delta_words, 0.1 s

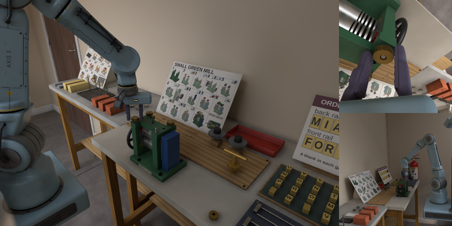R -143 337 692, -1 100 0, -100 -1 -7, 32. Base. Camera 1369, 0 42 91, 100 1 0

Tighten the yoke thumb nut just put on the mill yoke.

R right 1 near 6 ccw 24 B500500500
